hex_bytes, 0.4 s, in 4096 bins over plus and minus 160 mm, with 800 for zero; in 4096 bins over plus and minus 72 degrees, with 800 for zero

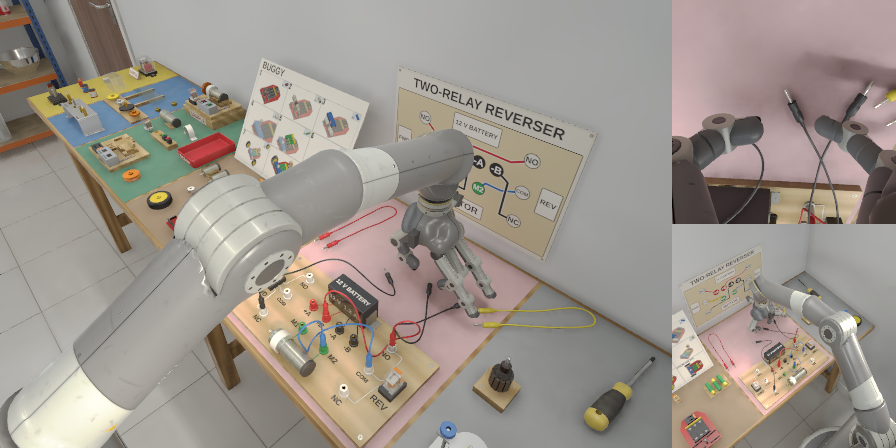R 161 663 596, 1 100 -1, 72 -2 -70, 48, tips 0 -31 157, 30 125 157, 0 40 169, -30 124 157. Base. Camera 1553, -2 66 75, 100 3 0

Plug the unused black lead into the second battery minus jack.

7AE88678C7D98076D3BAE800851800800800800800800800800800800800800800
